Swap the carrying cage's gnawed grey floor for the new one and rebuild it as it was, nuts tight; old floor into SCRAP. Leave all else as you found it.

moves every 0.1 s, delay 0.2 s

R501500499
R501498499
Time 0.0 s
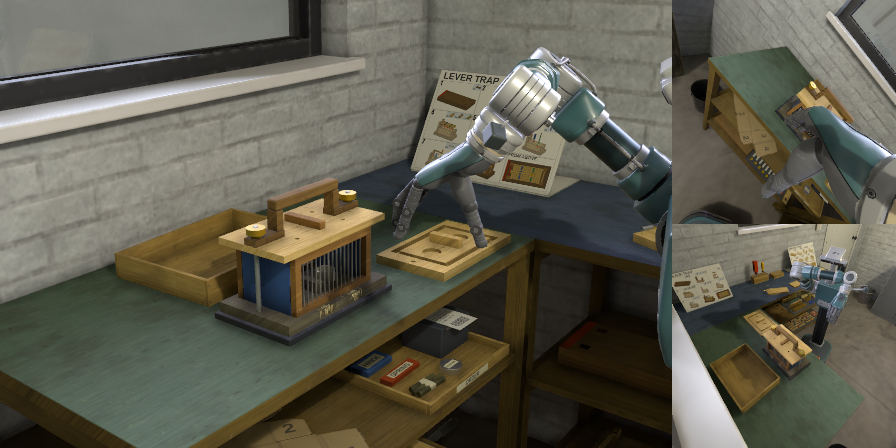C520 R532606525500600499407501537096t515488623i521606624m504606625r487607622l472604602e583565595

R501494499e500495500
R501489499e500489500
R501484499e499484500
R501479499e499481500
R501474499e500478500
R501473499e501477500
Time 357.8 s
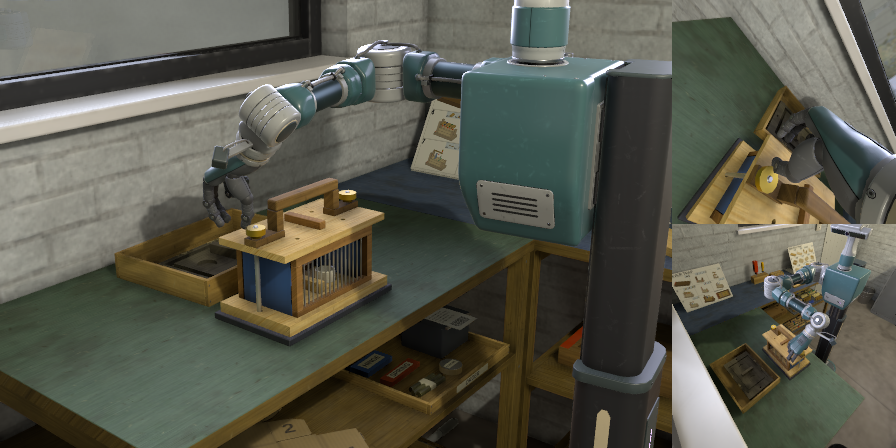C520 R454617577512598517418499558033t514525624i523573626m506573626r490540566l479539560e520563621

R510501500
R508501499t501491500
R507501497t503493500
R506501496t504496500
R506500496t504500500
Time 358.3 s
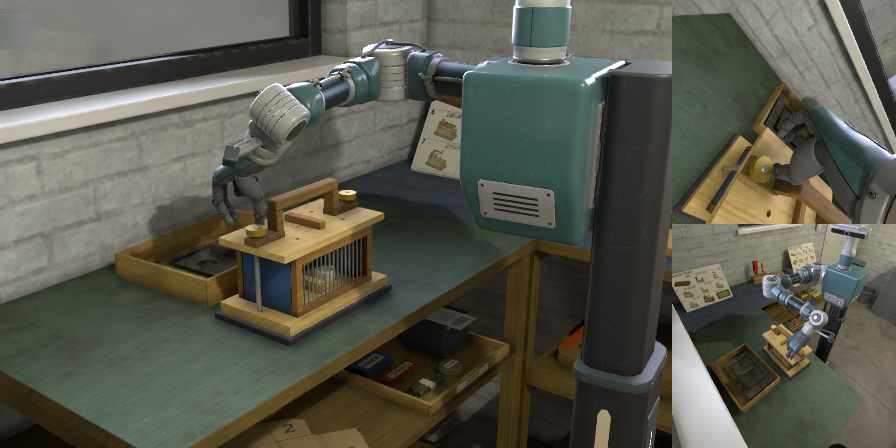C520 R458617578512598517418500557043t510515624i523573626m506573626r490540566l479539560e522563623

R506500497t504502500
R506499496t505503501
R505499495t504504501
R504500493t504504500
R504500493t503503500
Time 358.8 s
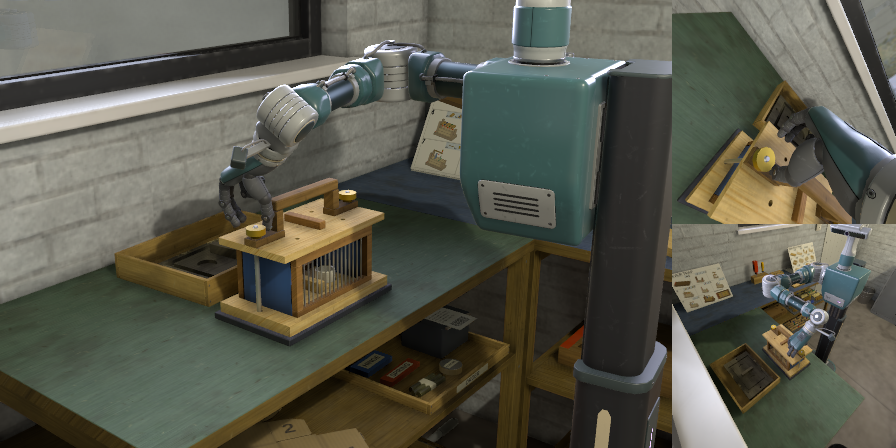C520 R461617577512598517418500557042t514516625i523573626m506573626r490540566l479539560e522564623

R503500492t504502500
R502500491t504501500
R501500491
R500500492
R500499493t503503500
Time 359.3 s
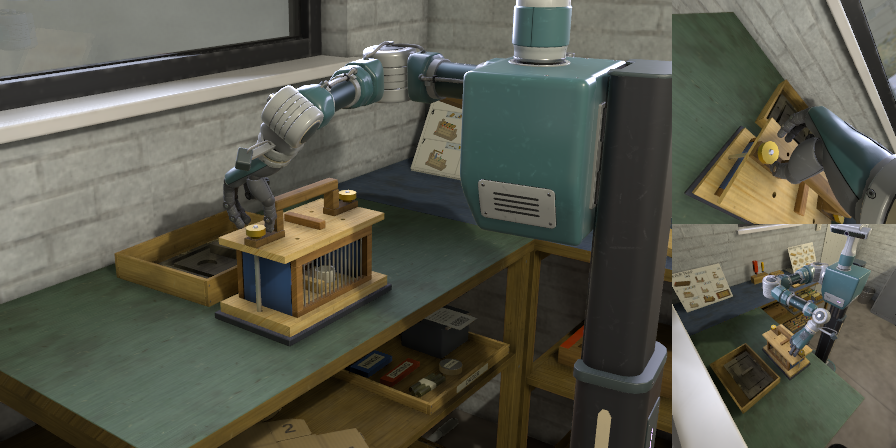C520 R462617574512598517418500557039t515519625i523573626m506573626r490540566l479539560e521564622

R500499493
R500499492t503504500
R501500492t503504499
R501500492
R502500494
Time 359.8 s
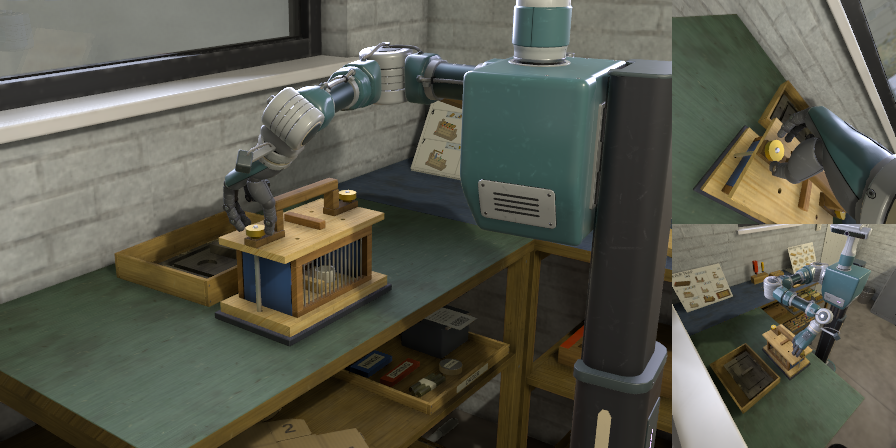C520 R463617571512598517418500557038t516520625i523573626m506573626r490540566l479539560e519564620

R502499496t500501500
Rt498498501
hold
Rt498498500
R500500498500499500500
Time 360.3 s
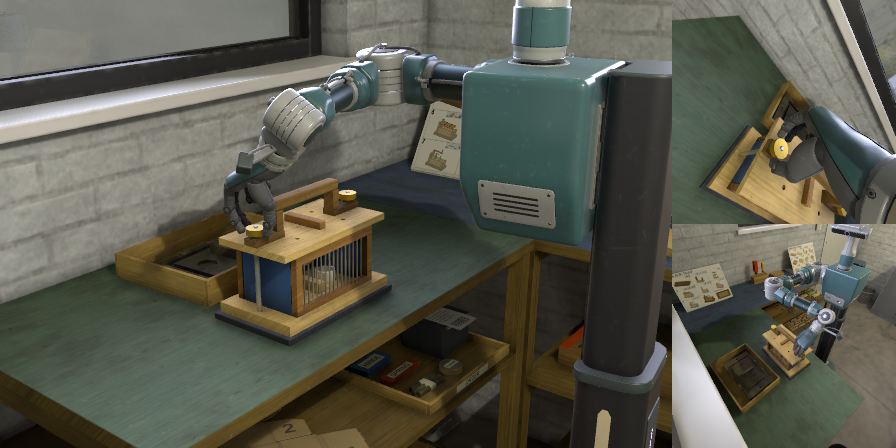C520 R463617569512598517418500557037t516521625i523573626m506573626r490540566l479539560e518565619

R501500498500486500500e509494511
R502500498500468500500
R503499499500457500500
R503499499500454500500e532497531
R502500499500454500500
R502500499500455499500
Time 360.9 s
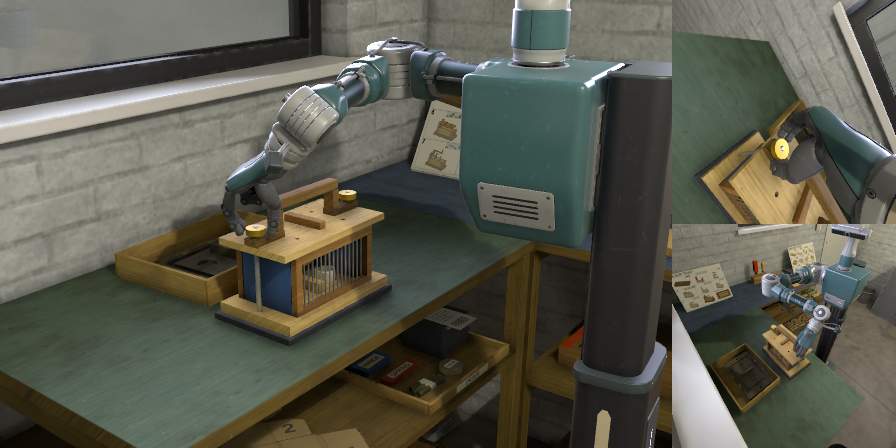C520 R463617569505598521403500524037t515520624i523573626m506573626r490540566l479539560e525563626

R501501499500468500500
R500499499499485501500
hold
hold
R500500498500501500500t500502500i500497500m500498500
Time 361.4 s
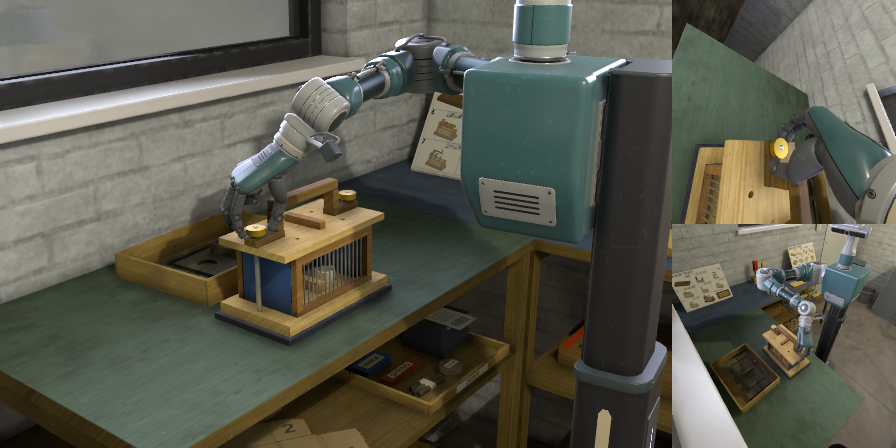C520 R463617569492598520407500464037t515520624i523573626m506573626r490540566l479539560e537562637

R500500498500503500500t500507500i500494500m500492500
R501500498500503500500t500511500i500494500m500494500
R501499498500503500500t500504500i500494500m500494500
R500499498500505500500t500504499i500496499m500497499
R500500498500509500500t501516495i499490497m500490496r500501498l500500498
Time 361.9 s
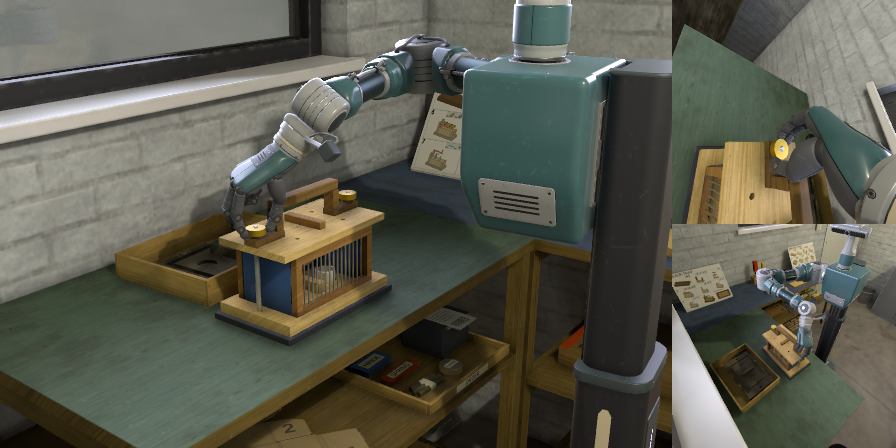C520 R463617569493598519406500467027t515526625i524568626m506568626r490540566l479539560e537563636

R500500499501517500500t503529489i498485495m500485493r500500497e488497491
R500499499501524500500t504532487i498484494m499484492r500500497l501500497
R499499499500529500500t505532487i497483494m499482492r500500497
R499499499500530500500r500500497l501501497
R499499499500530500500r500500497
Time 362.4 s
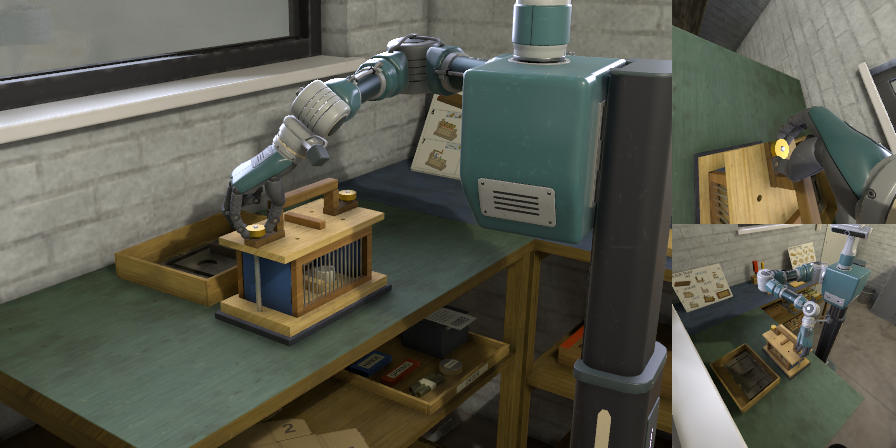C520 R463618569499598521400500494023t514528624i525565625m506567625r490540563l479539557e530563631

R499499499501528500500r500500497l500500498
R500499499501521500500t506532487r500501497l500500498
R501499500501515500500
R501498500500511500500
R501498500500510500500t508532487r500501498l500501498
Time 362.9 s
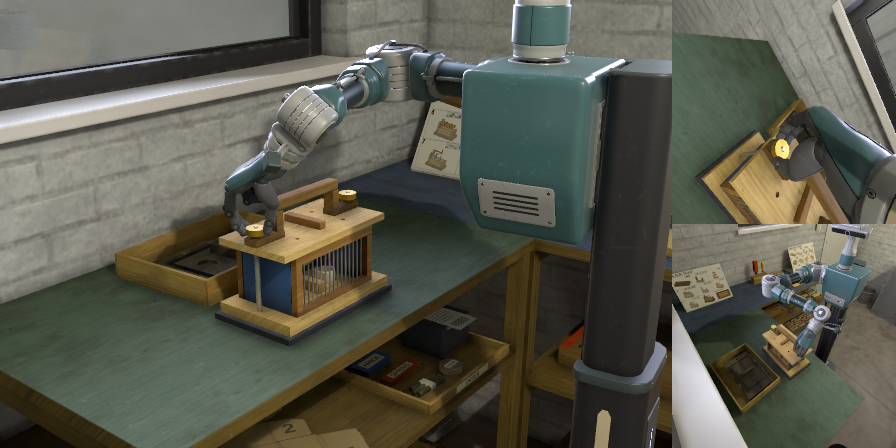C520 R463618569508598519407500538023t513528624i524564625m507567625r490540559l479540553e522564623

R501499500500510500500
R501499500501510500500e493495493
R501499499500497500500t508533487r499501499l500501499
hold
Re503505503
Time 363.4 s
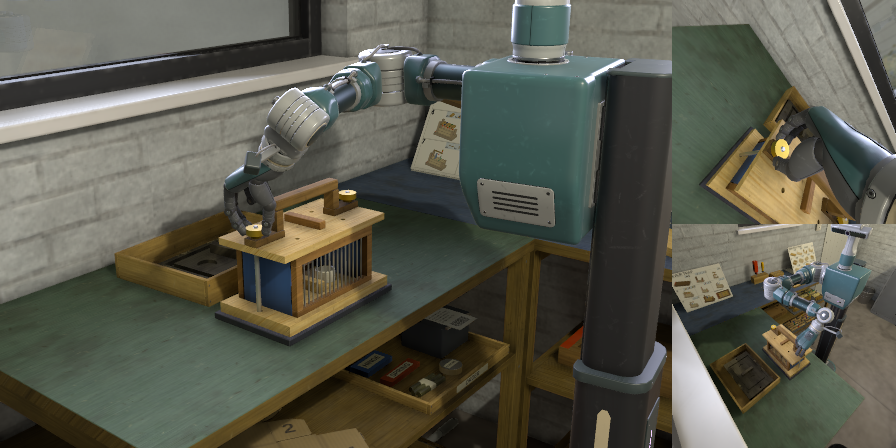C520 R463618569511598518415500552023t513527624i524564625m507567625r490541556l478541551e520564621

hold
hold
R501499499501504500500t507535485i497483494m498481492r500501500
R501498500501508500500t508537483i497482493m498480491
R501498500501510500500i497481493e493498494
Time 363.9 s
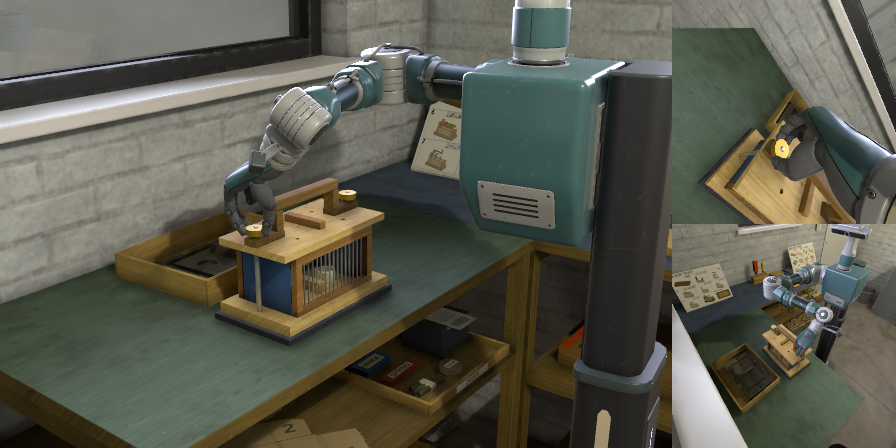C520 R463617569510598518412500547023t515528624i524565625m507566625r490542556l478542551e520565621

R502498500500511500500e494494493
R502498500500511500500e494492493
R501498500501510500500
R502498500501507500500
R502498500
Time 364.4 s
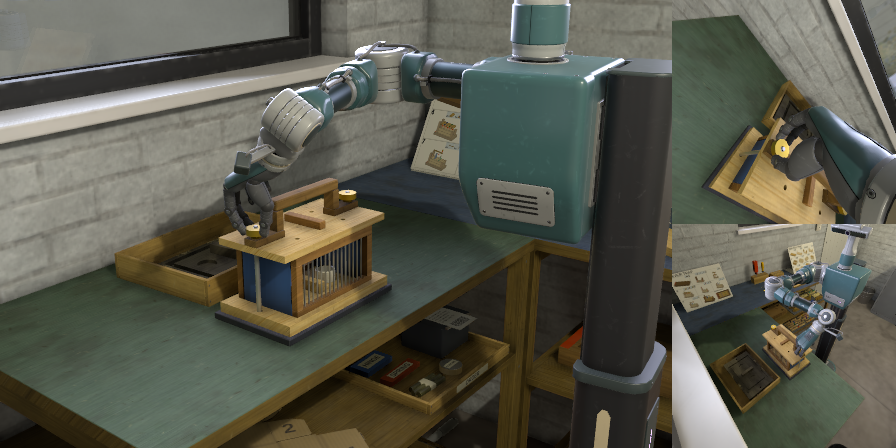C520 R463617569513598516420500561022t517528624i524565625m505567625r490543556l478542551e517563618

hold
Rt505536483m501479490
hold
R502498500500504500500
R501498500500507500500
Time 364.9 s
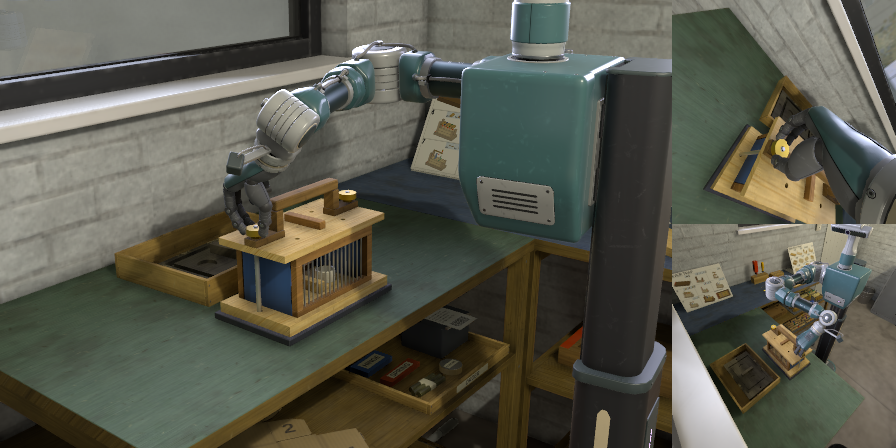C520 R463617569514598516423500564022t517528624i524565625m507567625r490543556l478542551e517563617

R501498500500509500500
R502498500501509501500
R502498500501506500500
R502498500500503500500
hold
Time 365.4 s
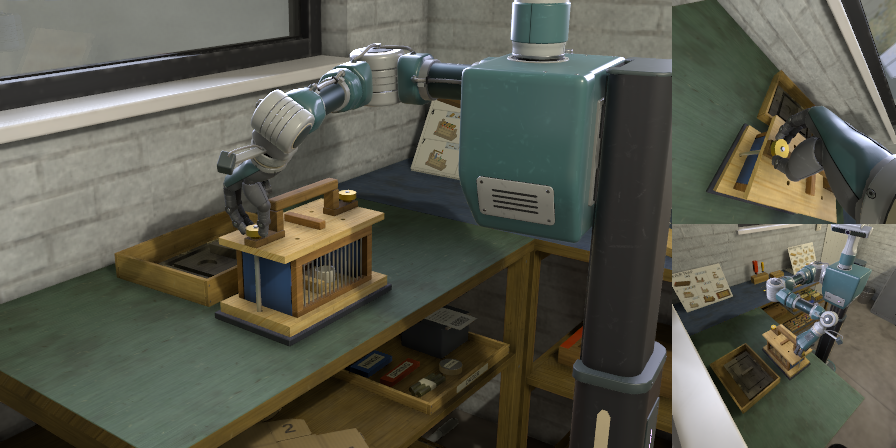C520 R463617569515598515430499572023t515528624i525564625m509567625r490543556l478542551e515564615

Rt508536484
R501499500500500500500
hold
hold
hold
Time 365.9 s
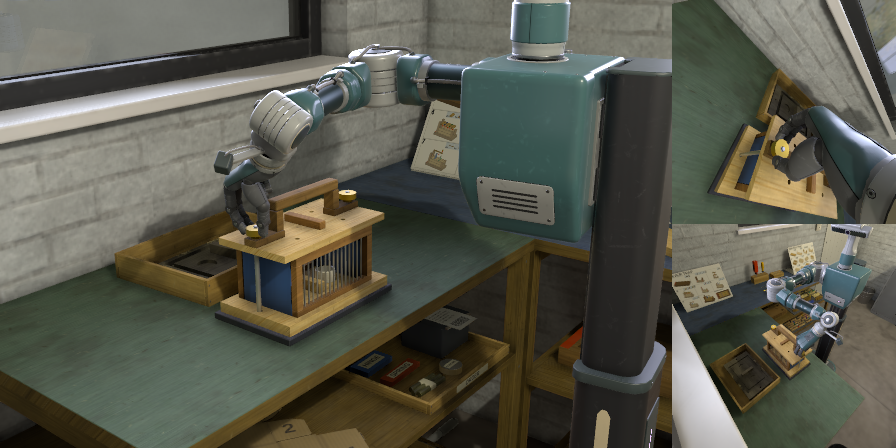C520 R463617569515598514430500572023t515528624i525564625m509567625r490543556l478542551e516564615

R501500499500500500500
Rt509536484i496483494
hold
hold
R501500499500500500500
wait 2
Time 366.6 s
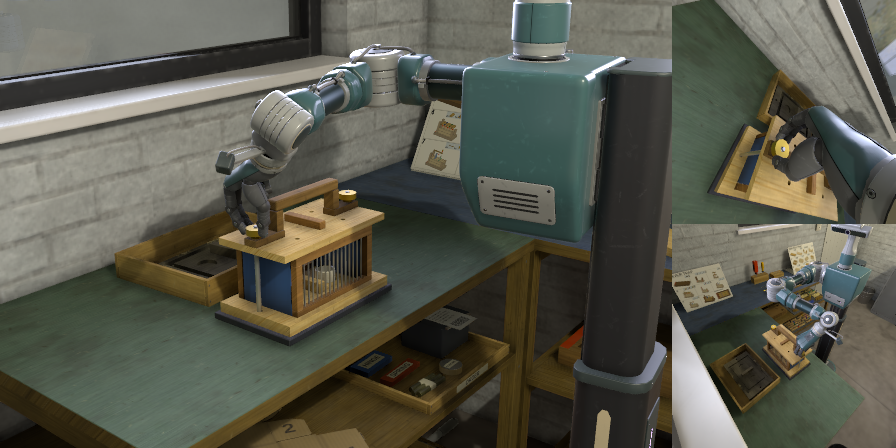C520 R463618569514598514430500571023t515528624i524564625m508567625r490543556l478542551e516564616

hold
Rt510536484m497478490
R501499499t506521493i498490497m498487495
R502498500501503500500t500502500i500499500m500499500e498494498
R502498500501504499500t499499500i500501500m501501500e498493498
R502498500t500499500i500502500m501501500
Rt500499499m500501499
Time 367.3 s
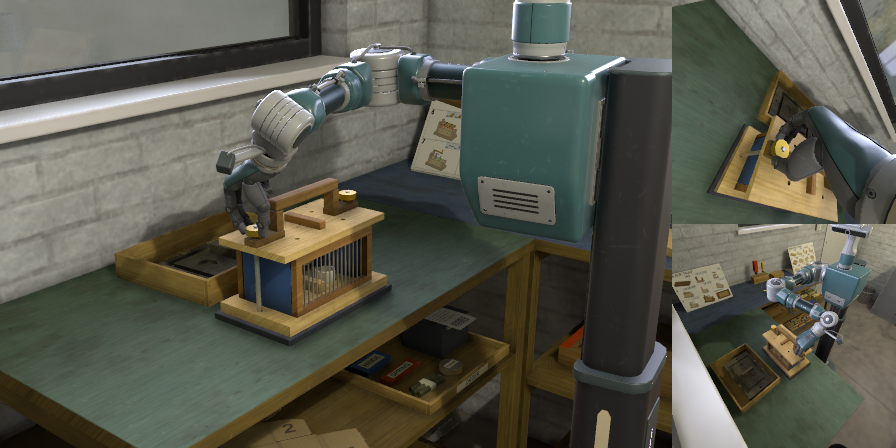C520 R463617569514598514430500571024t515527624i524565625m508568626r490543556l478542551e516564615

Rt500498499i499502499m500502499
Rt500492500i499507500m499507500r500499502l500499501
Rt500493500i499508499m498507500r500498506l501498505
Rt500496501i499505500m498503500r500499505l501499504
Ri500501500m499499500r500499503l501499506
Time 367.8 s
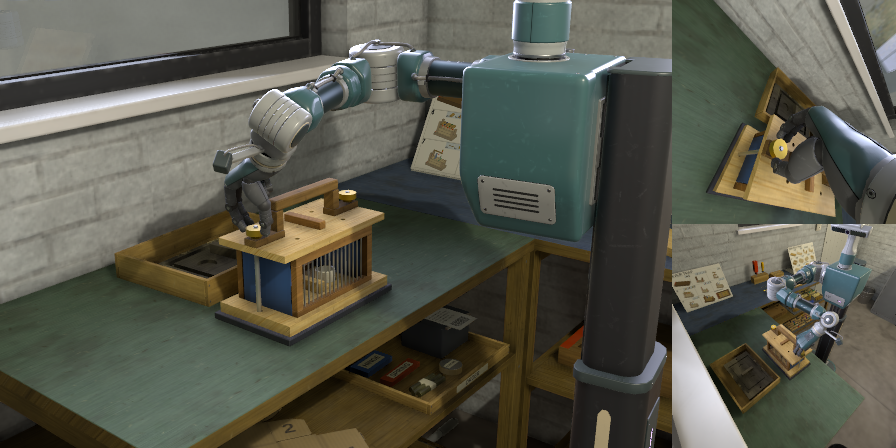C520 R463617569516598515432500573037t515521624i524572625m508574625r490542557l478541551e515562615

Rt500501500r500500502
Rt500501500r500500502l500499504e501493501
R501499499r500500502l500500502e501490501
R501498498r500500502e499487498
R500497498r500500502e500487499
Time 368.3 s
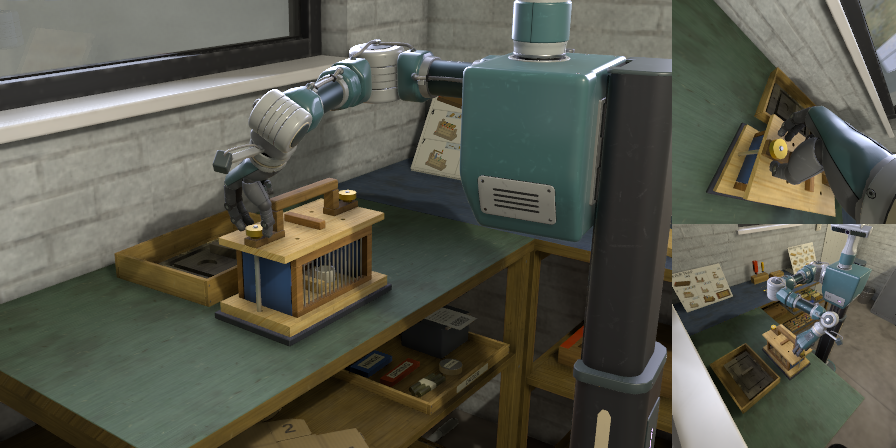C520 R463617569516598515432500573040t515519624i524575625m507574625r490541563l478539559e515561615

R500496499e500488499
R500494499r500499501e500486498
R501485499r500499501e502477499
R502477500e504474500
R504468502e508466501
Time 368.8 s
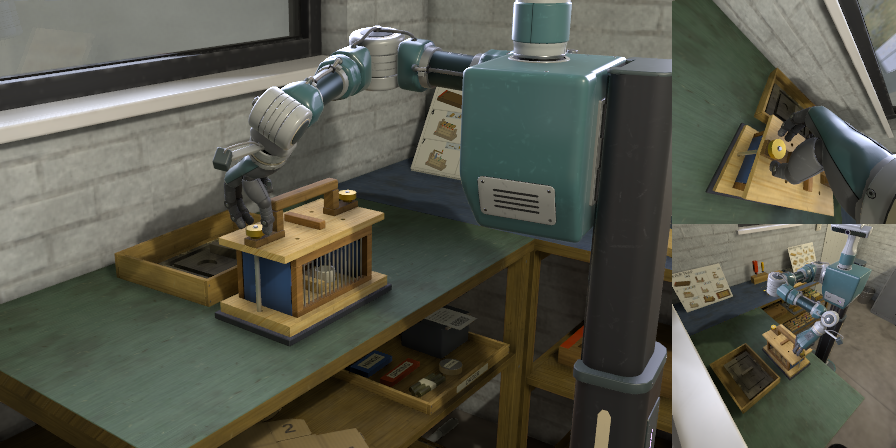C520 R463615569516598515432500573040t515519624i524575625m507574625r490540565l478539559e515553614

R507466507499498501500e514464506
R511471513499495501500e520473516
R518480521498489501500e530486530
R525489529496482501500
R531495536494477501500
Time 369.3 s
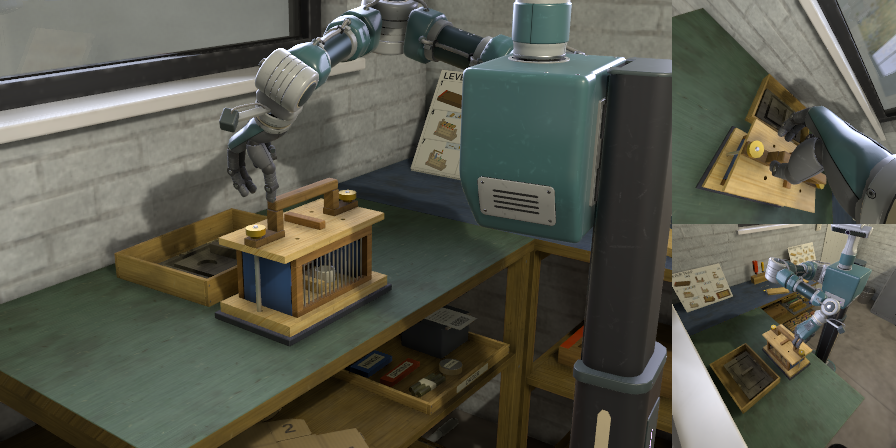C520 R466601573514598514428500570040t515519624i524575625m507574625r490540566l478539559e524539620

R535498540494475501500e571517557
R536500542495475502500
R536500543495476502500
R536499542495476502500
R536499542495476501500
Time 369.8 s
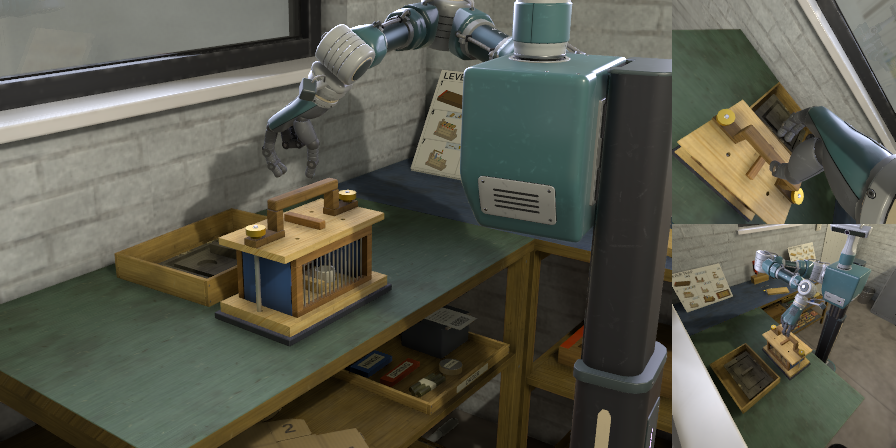C520 R482599593506599509406502535040t515519624i524575625m507574625r490540566l478539559e560546646

R532501538495477501500
R525504531495478501500
R518509523496482501500
R514518518498490501500
R511524513
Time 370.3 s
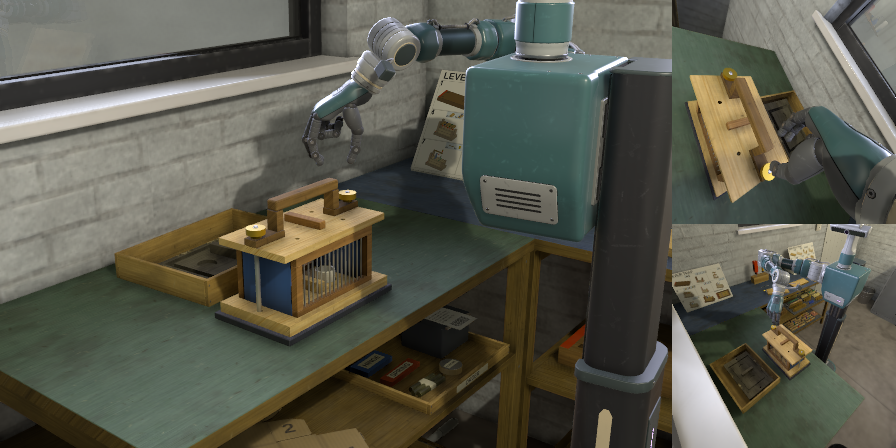C520 R498600612501600501400501495040t515519624i524575625m507574625r490540566l478539559e597556650

R508525506
R504520501
hold
R500502499
hold
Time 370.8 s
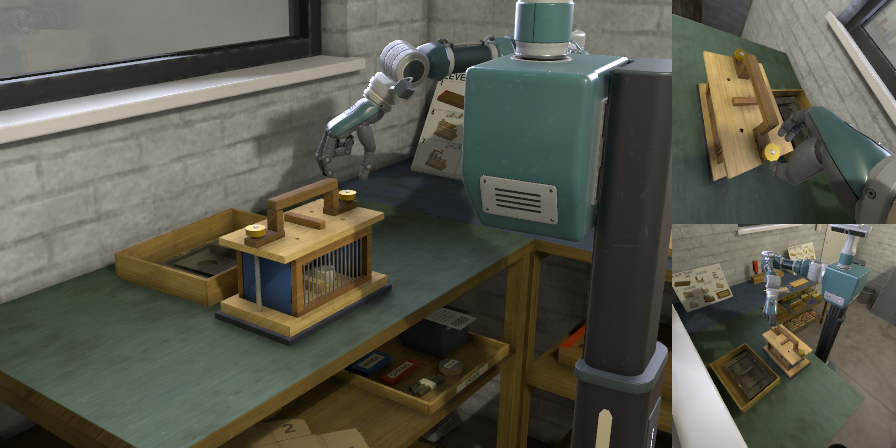C520 R502610616500600500401500490040t515519624i524575625m507574625r490540566l478539559e603560649

hold
R500505498e502499500
R500510498501499500500e501499500
R500513498
R500513499
R500510499
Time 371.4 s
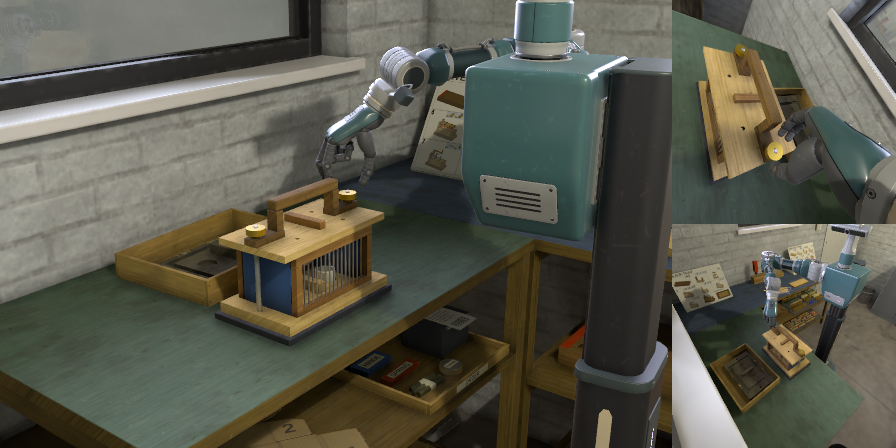C520 R502613616500600501401500489040t515519624i524575625m507574625r490540566l478539559e602560649

R500506498
R500502498
hold
hold
R501500498500502500500t500503500i500498500m500497500
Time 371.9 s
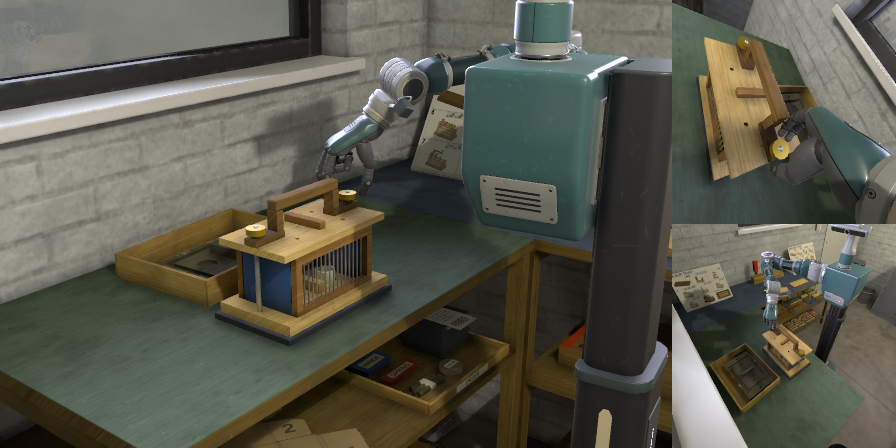C520 R501617617500600501401500489040t515519624i524575625m507574625r490540566l478539559e602561649

R501500498500503500500t500509500i500492500m500491500
R500499498500503500500t500511500i500489500m500489500
R500499498500503500500t500504499i500498500m499498499
R500499498500505500500t501514496i499496499m499494497r500501498l501500498
R500500498500509500500t503527491i498491497m499489495r500500497
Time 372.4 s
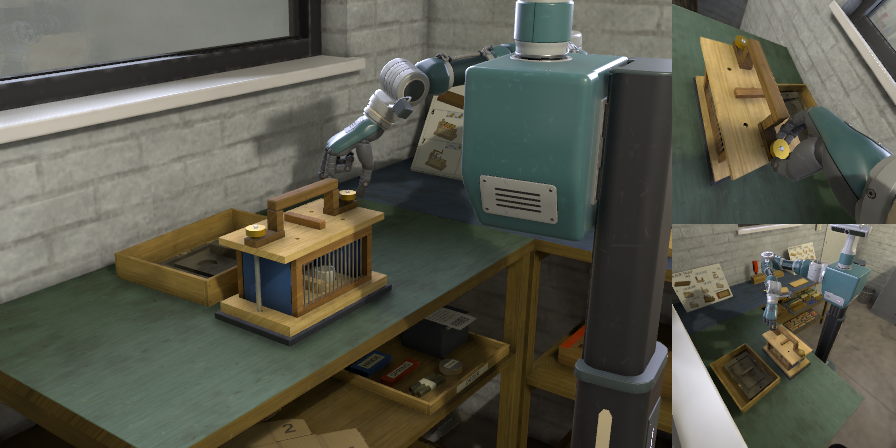C520 R502617616500600500400500493027t515525625i524567625m507568626r490540566l478539559e602561649

R500499498500516500500t503524492r500500497l501500497
R500499499500523500500t502522493i499490497m500488496r500500497
R499499499501528501500r500500497l501500498
R500499499501529501500r500500497l500500498
R500499499500529500500r500500497l500500498e478497502
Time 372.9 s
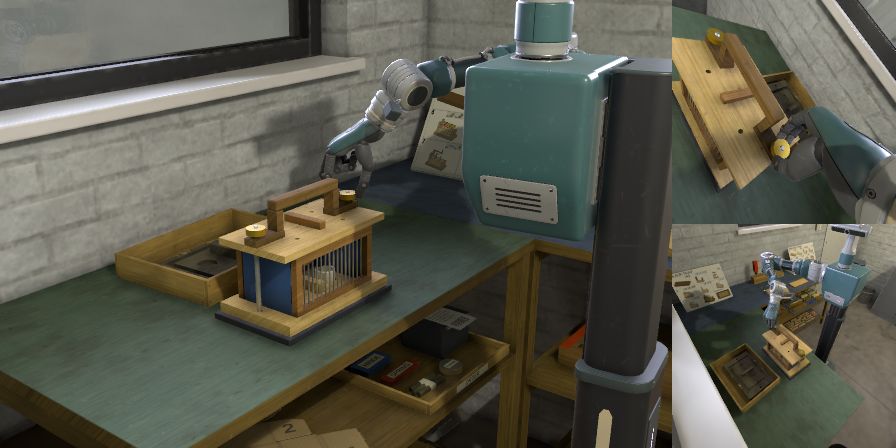C520 R502617616500600500402500519024t515528624i524566625m506567625r490540562l479539556e600562650

R500499499500529500500t503525491i498489497m499486495l500500498
R500499499500529500500t503522493i498491498m499488496r500501497l500501498
R500499499500529500500t503524492i498490497m499487495l500501498
R501499499500529500500t503522493i498491498m499488496
R501499499500529500500i499491497r500501499l500501499
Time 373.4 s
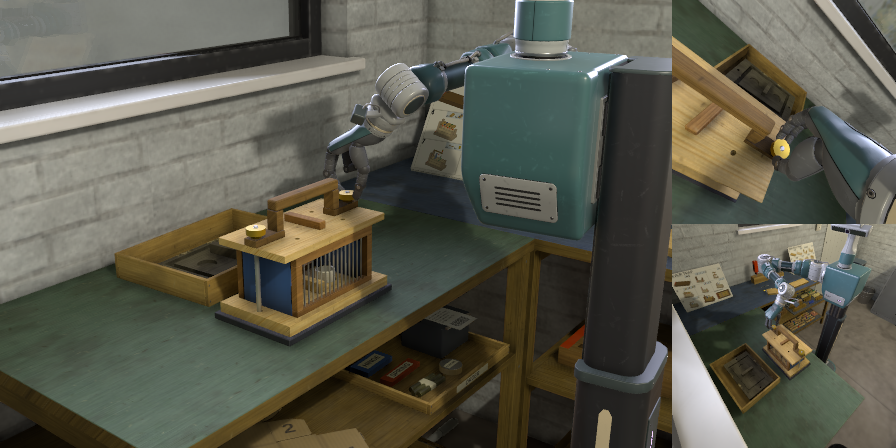C520 R501617616500600500427500568024t514528624i524566625m506567625r490541557l479540552e585562651

R501499499500529500500l500501499
R501499499501529500500
R501499499501529500500r499501499
R501499498500529500500
R501499498500529500500m500488495r500502499
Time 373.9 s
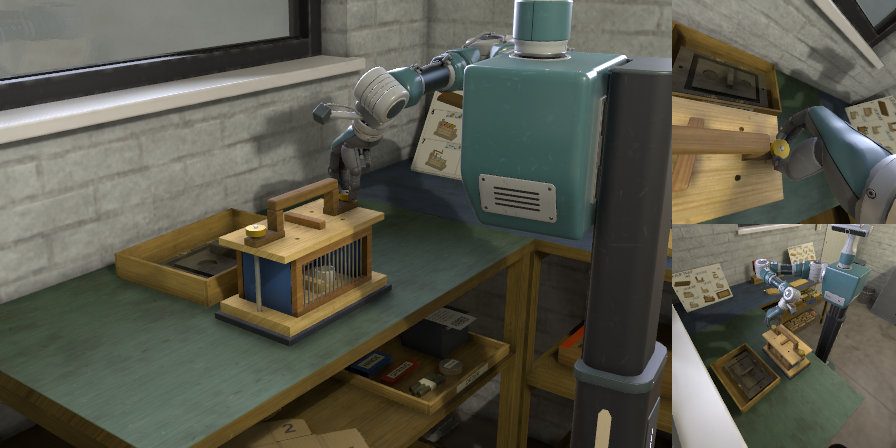C520 R501617617499600500470499595024t515528624i524566625m506567625r490542556l478541551e569564649

R501499499500527500500
R502498499500517499500t503526491i498489497m500487495r500501500
R502498498t502523493i498491498m499488496
R502499498500501500500t503526491i498489497m499487495
Rt503528489i497487496m499485494
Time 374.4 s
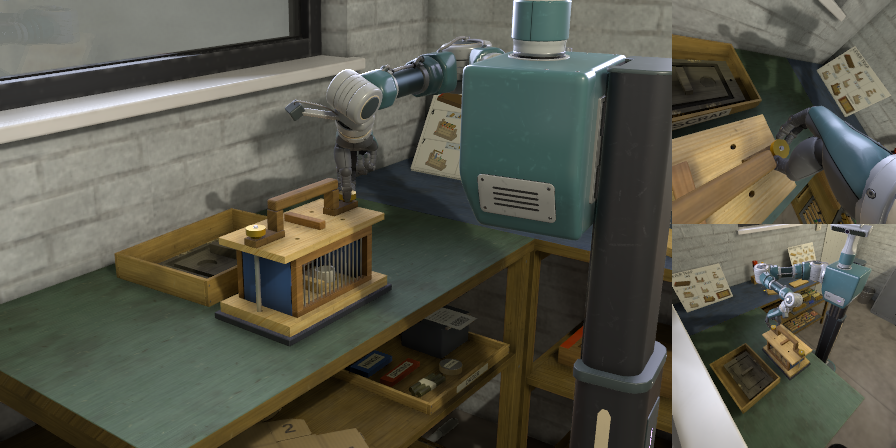C520 R501617617500600500505500600024t515528624i524566625m507567625r490543556l478541551e560565647

Rt503531488i497485495m499483493
R501499498500500500500
hold
hold
hold
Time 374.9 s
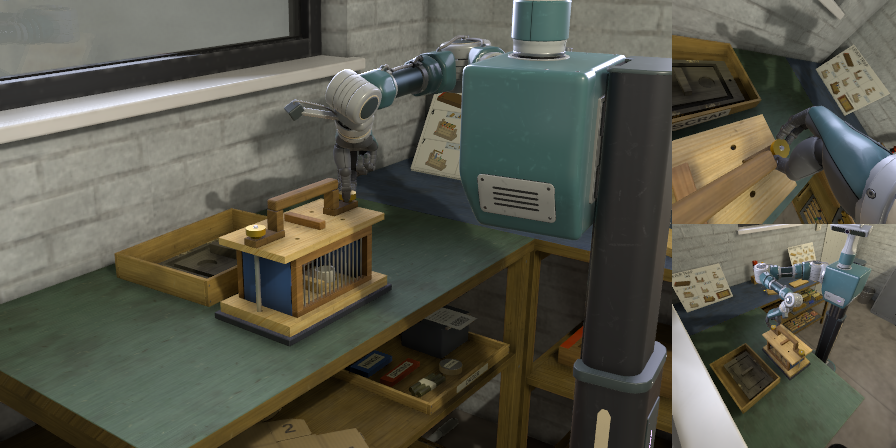C520 R501617617500600500506500600023t515528624i523566625m505567625r490543556l478541551e560565647

R502499499500498500500t502527490i498487496m500486494
R502499499500497500500t501512497i499495499m500494498e505495502
R502499500500497500500t500499500i500501500m500501500e503491501
R502499499500496499500i500501500e504492502
R501499499500491499500t499499500i500502500m500502500e507494502
R501499499500484500500t499499500i500502500m500502500
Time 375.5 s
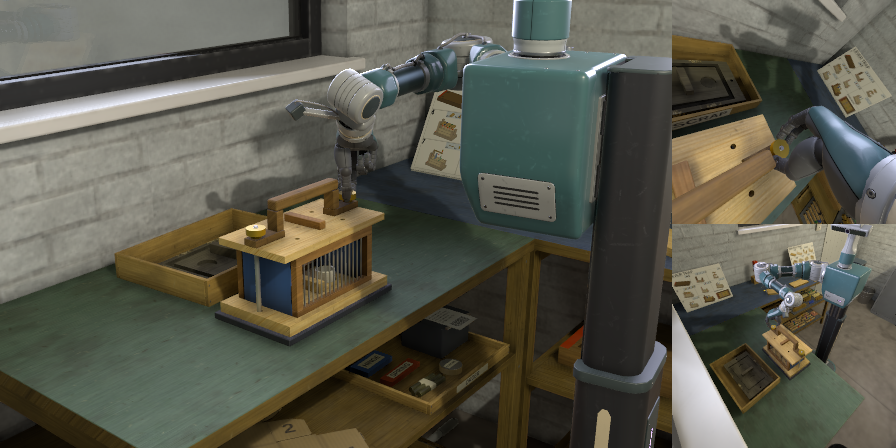C520 R501617617500600500503500600027t516526625i523568625m505568626r490543556l478541551e560562647

R500500499500468500500t499496500i500504500m500505500
R500500499500453500500t499495499i500505500r500500503l501498503
R500499499500444500500i500502500m501503500r500498506l501498505e561494508
R501499498500442500500t500498500r500496505l500499504
R500499498500443501500r500498505l500500502
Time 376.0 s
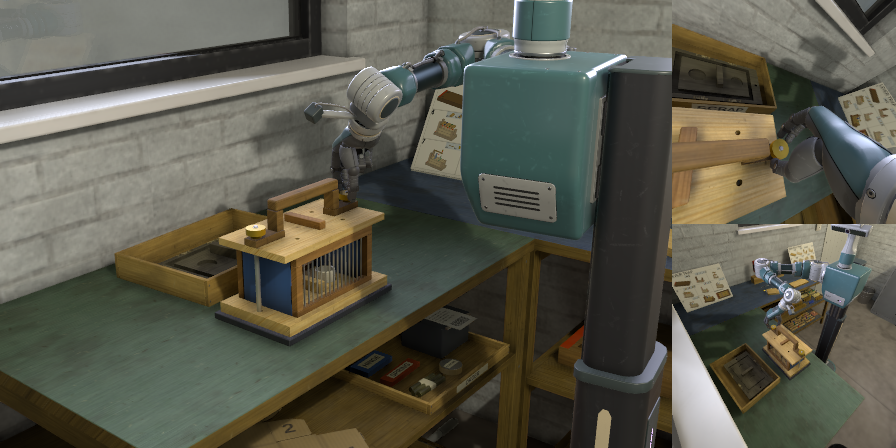C520 R502617617501600500453501588037t515521624i523573625m505573626r490543558l479540553e578560651

R500500498500445501500r500501503l500500502
R499499499500450501500t500501500r500501503
R499499498500454501500r500500502l500500502
R499499498500461501500
R500499499499477501500r500499501l501500502
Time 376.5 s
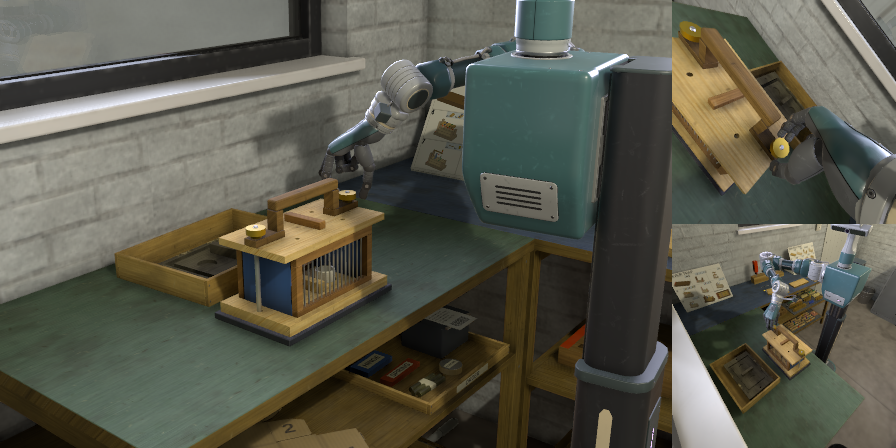C520 R502617617501600501401501514038t515520624i523572625m506573626r490541564l478539557e600560650

R500498499
hold
hold
R500500498500501500500t500504500i500496500m500496500
R500500498500502500500t500509500i500490500m500490500
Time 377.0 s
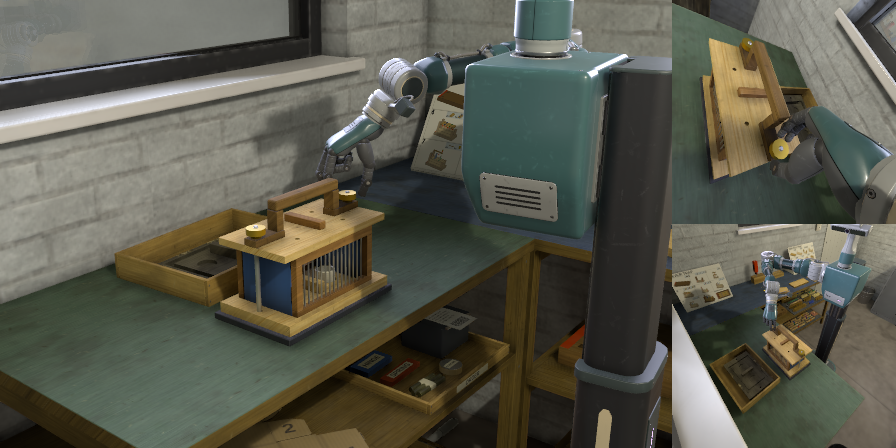C520 R502617617500600500401500486038t515520624i523572625m506573626r490540566l479539559e602560649

R500500498501503500500t500504499i500498499m500498499
R500500498501504500500t501513497i499495499m500494498r500500498l500500499
R500500498500505500500t502525492i499490496m499490495r500500497l500500497
R500499498500509500500t503532488i498485495m499486494r500500497e501496500
R500499498500517500500r500500497l501500497
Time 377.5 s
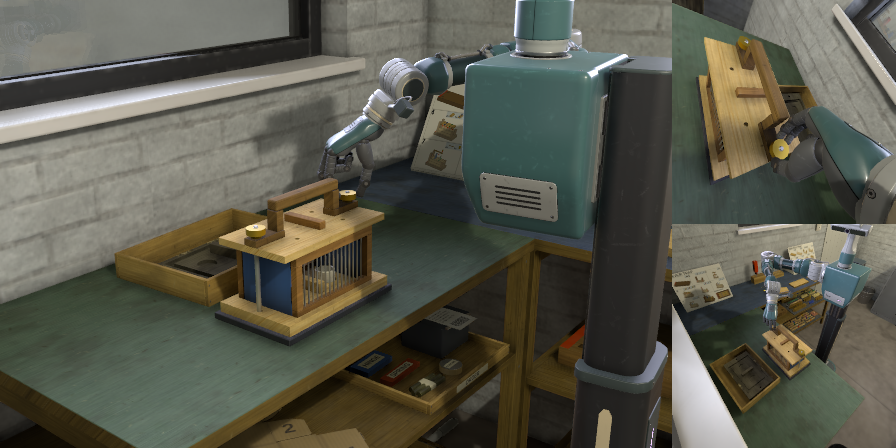C520 R502617617500600500400500491026t515526624i523567625m506567625r490540565l479539559e602561649

R500499498500524500500t506531488i498484495m500485494r500500497
R500499499500528501500r500500497l501501498
R500498499501530501500r500500497l500500498
R500498499501530500500t508531488l500500498
R499499499500530500500t509531488r500501497l500500498
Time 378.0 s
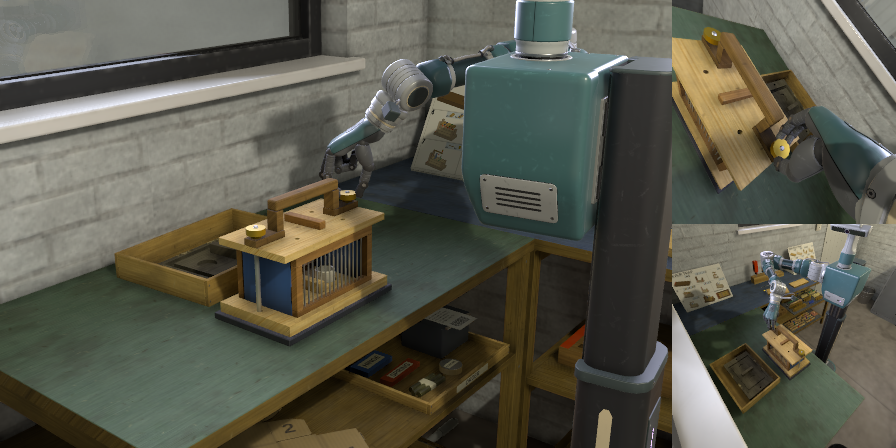C520 R502617617500600500404500526024t512528624i524565625m507567624r490540560l479540555e597560650

R500498499500530500500e472498502
R500498499500530501500
R500499499500530500500r499501499l500501499
R500498498500528500500e468498498
R500498499500522500500
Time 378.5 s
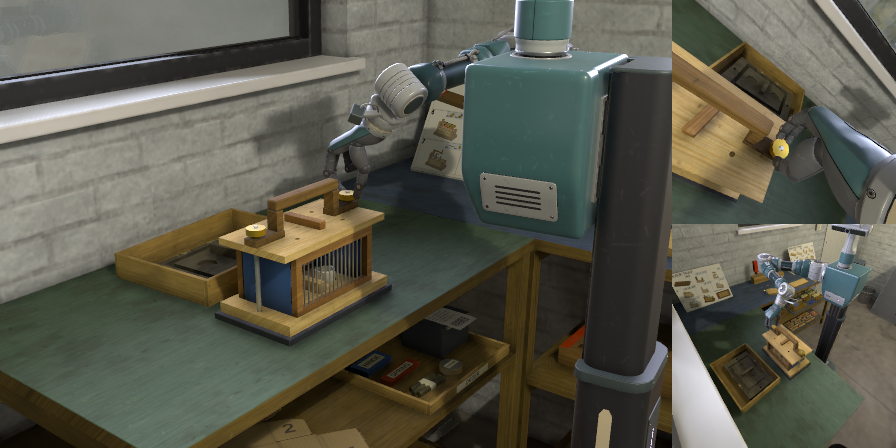C520 R502617617500600500430500571024t513527624i525565625m507566624r490541557l479540552e582560651

R500498499501515500500t509532487r500502499l500501499
R501499499501511500500
R502499499500510500500
R502498499500510500500t504530488i497487496
R502498499500510500500
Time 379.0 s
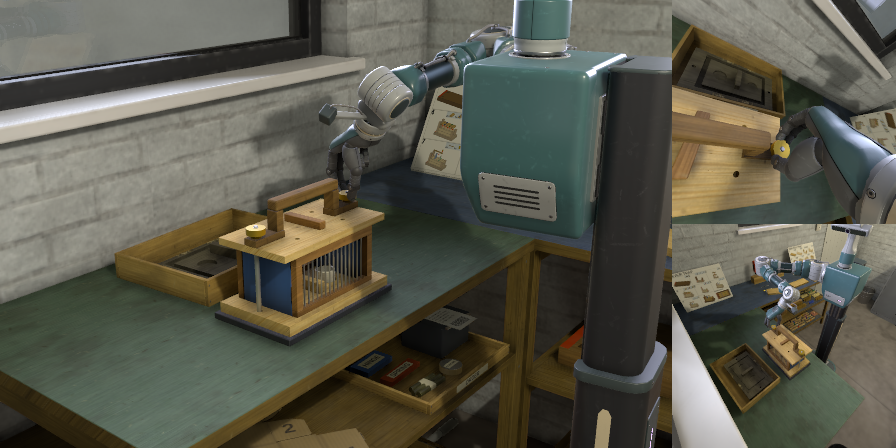C520 R501617616500600501455499589022t517528624i524564625m507567625r490543556l478542551e573560650

R502499499500510500500
R502499499500511500500
R502499499500511499500e491495499
R502499499500510499500
R502498499500510499500e490491497
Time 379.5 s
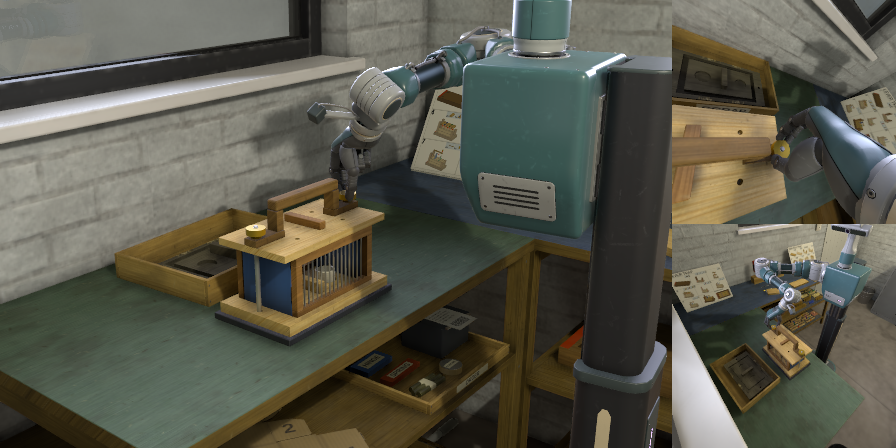C520 R501617617499600500471499596022t517528624i524564625m507567625r490543556l478542551e567560649

R503499499500512500500e490490497
R503499499500518500500e485486495
R501499498500499500500e501501500
hold
Rt504529488m499483492
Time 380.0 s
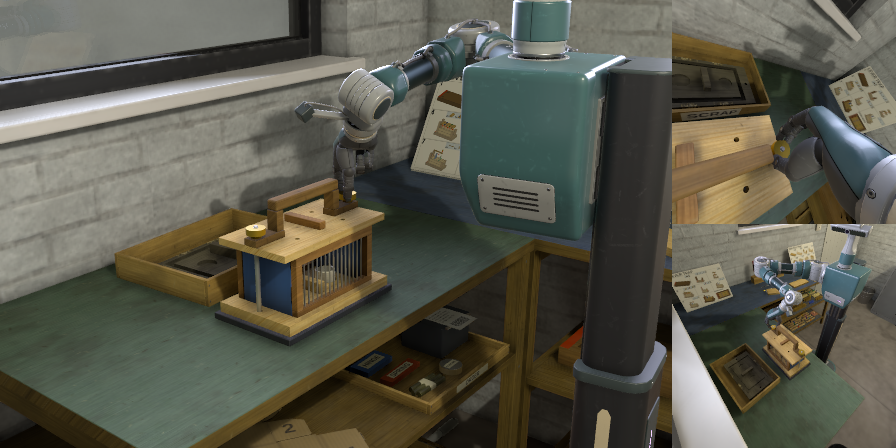C520 R501617617499600500492499600022t516529624i524564625m507567625r490543556l478542551e563556648

hold
hold
R502499499500504499500e496493498
R503498499500508499500t502533486i498484494m499482492e493488497
R503498499500511499500t502534485e492487497
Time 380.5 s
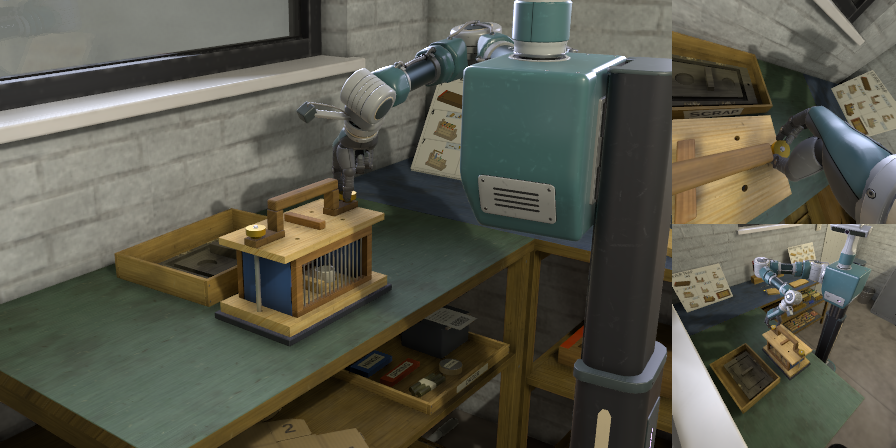C520 R501617617499600500482499598022t518529624i523565625m506567624r490543556l478542551e564557648

R503498499500511499500
R503498498500511500500e491492496
R504498499500510500500
R504498499e497493498
R503498499500503499500m499480491
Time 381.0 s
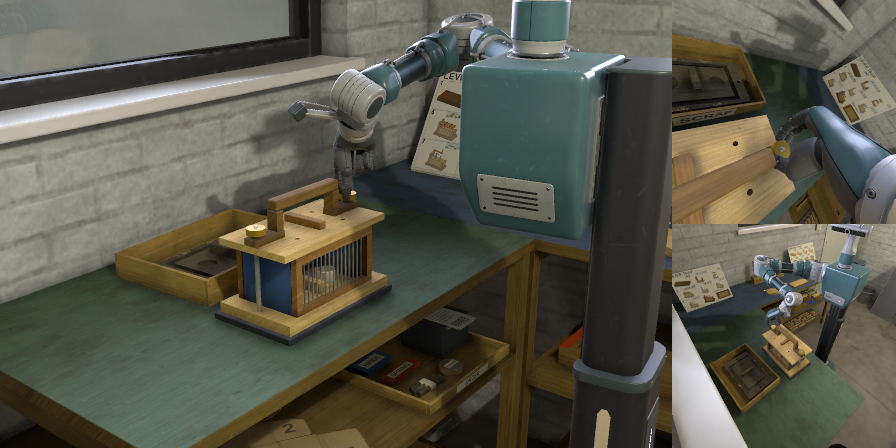C520 R501617617500600500497500600022t514529623i524564625m506568625r490543556l478542551e560553647

hold
hold
R503498499500500500500t506527490i498489496m499485493
R503498499500499500500t502509498i499496499m500495498e503492500
R503498499500498500500t500499500i500501500m500501500e503488499
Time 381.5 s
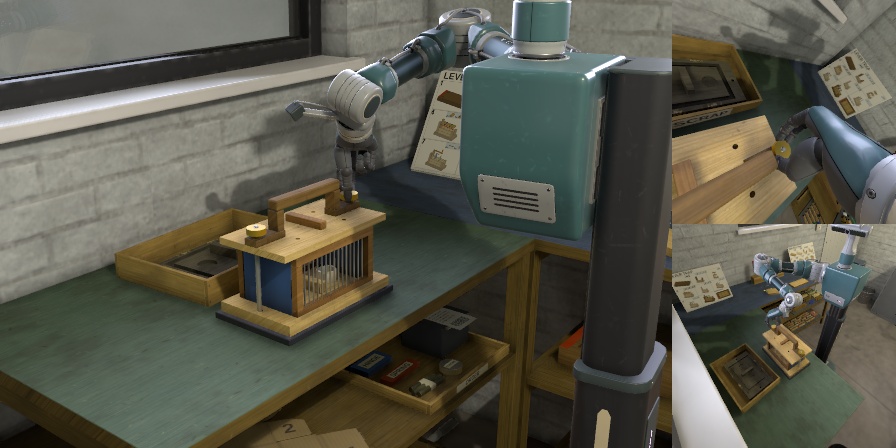C520 R501617616500600500502500600022t513529624i524563625m506568625r490543556l478542551e559551646

R502498499500497500500i500501500e503489499
R502499498500492499500t500499500i500502500m500502500
R501499499500485499500t499499500i500502500m500502500
R500500499500472500500t500494500i500506500m500505500r500499501l500499501
R500500499500459500500t500494500i499506500m500504500r500499502
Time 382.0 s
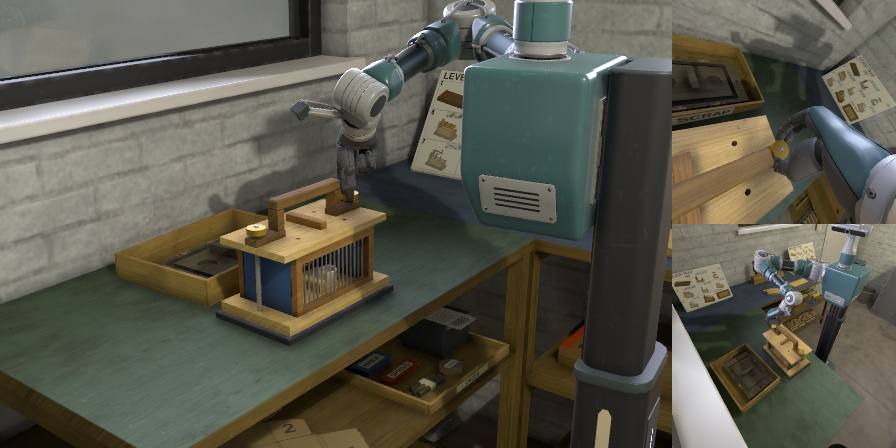C520 R502617617501600500490500599028t514525624i525566625m507570625r490543556l478542551e562547646

R501500498500452500500t501495500m500501500r500498506l501498505
R501499498500451500500t501499500r500499504l501499504
R500499498500451500500t501501500i500501500r500498504l501499506
R500500498500453500500r500498503
R500500499500469501500r500499503l500499503
